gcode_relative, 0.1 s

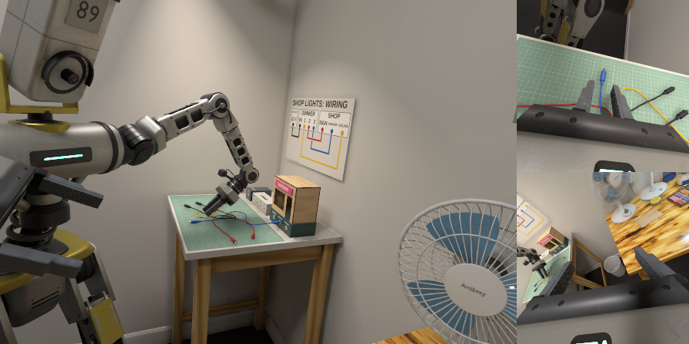R 370 -135 1090, 55 72 -43, 64 -69 -32, 110. L 114 504 868, -49 -55 -68, -74 67 0, 31. Base. Camera 704 -347 1256, -41 88 -21, 89 44 9

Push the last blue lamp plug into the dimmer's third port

T2 G91 G1 X-1.6 Y-2.2 Z-1.9
